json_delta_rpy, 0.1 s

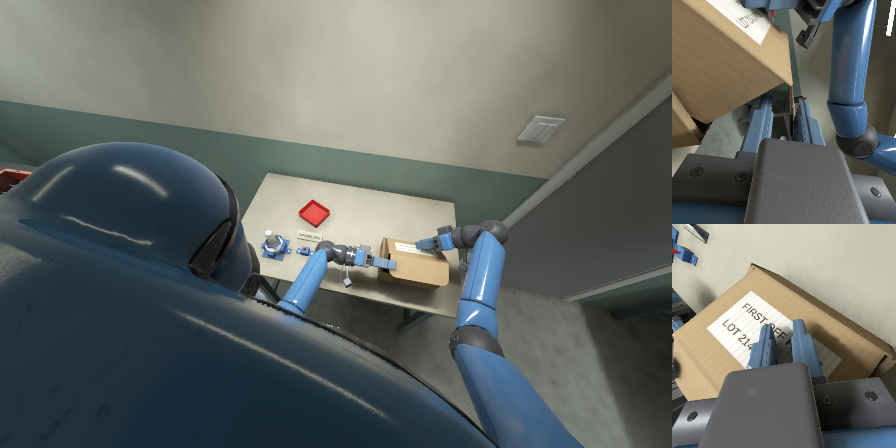R 573 5 138, -13 63 -76, 83 -35 -43, 20. L 431 55 159, 37 -93 0, -34 -14 93, 25. Base. Camera 88 40 849, 45 31 -84, 57 -82 0

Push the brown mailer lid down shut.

{"left": {"position": {"x": -4.9, "y": 6.2, "z": 2.1}, "rotation": {"roll": -0.1, "pitch": 1.5, "yaw": 0.2}}}
